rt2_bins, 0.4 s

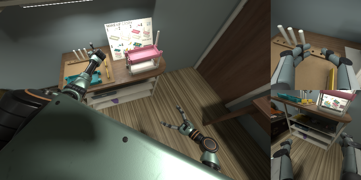R 387 -99 36, 46 82 -35, 89 -40 23, 126, tips 0 -75 146, 12 74 147, -12 74 147. L 609 665 121, 46 76 -46, 85 -52 0, 28, tips 0 23 145, 12 -22 146, -12 -22 146. Base. Camera 114 30 677, 47 22 -86, 43 -90 0

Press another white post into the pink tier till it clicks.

0 128 128 128 128 128 128 0 128 128 128 128 128 128 128 128 128 109 161 115 129 128 144 198 128 128 128 128 128 128 128 128 128 128 128 128
